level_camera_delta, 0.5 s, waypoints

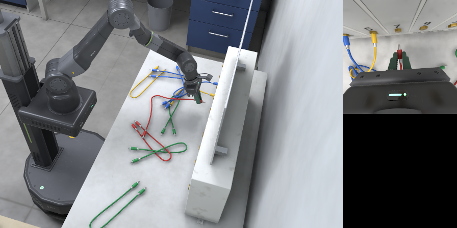R 213 1301 1203, 34 94 -10, -26 0 -96, 12. Base. Camera 2190, 5 76 65, 100 -6 0

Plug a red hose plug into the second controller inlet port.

R518510495500500500488 B500500500
